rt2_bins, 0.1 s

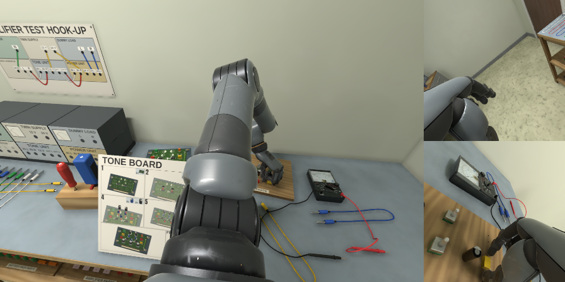R -109 -635 33, 4 22 -97, -85 52 8, 12, tips 17 26 123, 25 66 125, 6 44 75, -13 41 67. L 556 242 384, 0 0 -100, -100 0 0, 96, tips 17 13 122, 29 -106 123, 6 -107 125, -18 -107 121. Base. Head -83 35. Camera 61 -87 607, 10 -81 -58, -99 -12 0

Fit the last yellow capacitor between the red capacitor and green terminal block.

0 128 128 128 127 126 128 236 128 130 128 128 126 128 128 128 128 128 128 128 128 128 128 128 128 128 0 128 128 128 128 128 128 128 128 128 128 128 128 128 128 128 128 128
